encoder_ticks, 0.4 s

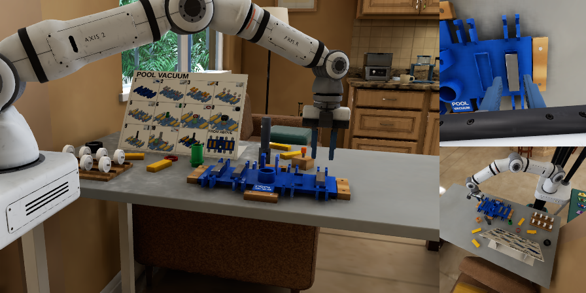R joints 60 64 49 0 67 -57, 422 -635 912, -1 0 -100, -5 -100 0, 32. Torso joints 534. Base. Camera -575 -564 1169, 95 19 -24, 20 -98 2
2733,2777,2604,2044,2812,1397,32,534,0,0,2048

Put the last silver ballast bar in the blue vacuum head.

2733,2691,2783,2043,2720,1398,32,534,0,0,2048
